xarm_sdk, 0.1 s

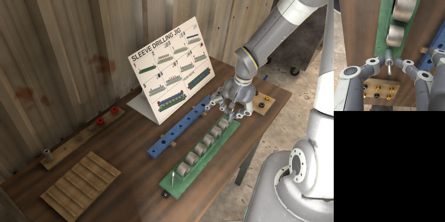R 318 -349 72, 4 -9 -100, 100 -3 4, 18, tips 0 -22 176, 30 94 176, 0 19 178, -30 95 176. Base. Camera 217 410 816, 32 -62 -72, -88 -47 2
arm.set_servo_cartesian([318.3, -349.1, 72.1, 177.4, 4.9, 88.0])
arm.set_gripper_position(99)
arm.move_thumb(0.0, -21.6, 175.7)
arm.move_index(30.3, 93.9, 176.4)
arm.move_middle(0.0, 19.5, 177.7)
arm.move_ring(-30.3, 95.3, 176.0)
base.move(0.0, 0.0, 0.0)

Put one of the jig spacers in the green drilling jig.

arm.set_servo_cartesian([318.3, -349.2, 72.3, 177.4, 5.0, 88.0])
arm.set_gripper_position(149)
arm.move_thumb(0.0, -27.6, 175.7)
arm.move_index(30.3, 107.9, 169.4)
arm.move_middle(0.0, 24.5, 177.7)
arm.move_ring(-30.3, 109.3, 168.0)
